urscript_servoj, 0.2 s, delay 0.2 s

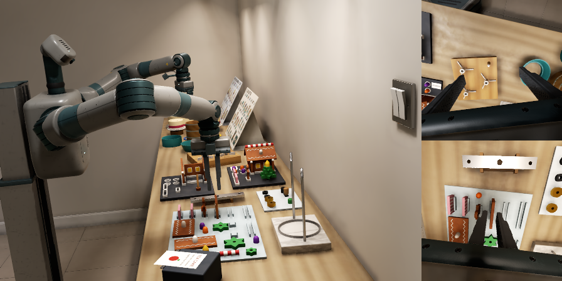R joints 116 47 -123 108 -78 72 -28, 578 -295 107, 0 0 -100, 99 -15 0, 21. L joints 115 65 -101 101 -78 99 -129, 553 450 226, 0 0 -100, -28 96 0, 128. Torso joints 608. Base. Camera 410 -1873 643, 10 97 -23, 99 -13 -8
servoj([2.0215, 0.8288, -2.1465, 1.8894, -1.3528, 1.2610, -0.4847]) # right
rq_move(214) # right
servoj([2.0045, 1.1430, -1.7647, 1.7595, -1.3560, 1.7326, -2.2431]) # left
rq_move(0) # left
set_torso([0.608])
set_base([0.000, 0.000, 0.0000])

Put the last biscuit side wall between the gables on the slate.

servoj([2.0074, 0.8500, -2.1491, 1.8794, -1.3669, 1.2600, -0.5533]) # right
set_base([0.000, 0.000, 0.0005])
